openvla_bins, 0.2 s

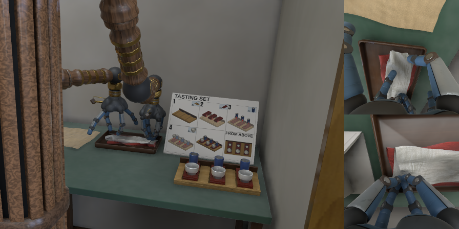R -106 115 1665, -7 96 28, -57 -27 78, 0, tips 0 -8 179, 11 0 180, 0 7 181, -11 0 180. L -295 79 1656, -7 96 28, -69 -25 68, 50, tips 0 35 179, 139 0 161, 0 -35 180, -139 0 161. Base. Camera 617, 6 -96 -28

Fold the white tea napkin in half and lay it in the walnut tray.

128 128 128 128 128 128 0 128 128 128 128 128 128 128 128 128 128 128 128 128 128 127 128 130 129 65 128 128 128 128 128 128 128 128 128 128 128 128 128 128 128
